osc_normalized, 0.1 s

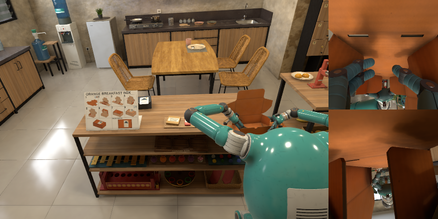R 540 -93 840, -7 92 -38, -100 -4 7, 126, tips 0 -100 127, 12 97 132, -12 98 131. L 529 47 839, 1 -68 -73, 100 2 0, 31, tips 0 25 145, 12 -24 146, -12 -23 146. Base. Camera -726 520 1813, 84 6 -54, 3 -100 -6

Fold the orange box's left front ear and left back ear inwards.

[-0.007, 0.002, -0.005, -0.008, 0.014, 0.010, -1.00, 0.000, -0.001, -0.006, 0.000, 0.009, -0.004, 0.000, 0.000, 0.000, 0.000, 0.000, 0.000, 0.000, 0.000, 0.000, 0.48, 0.000, 0.000, 0.000, 0.000, 0.000, 0.000, 0.000, 0.000, 0.000, 0.000, 0.000, 0.000]
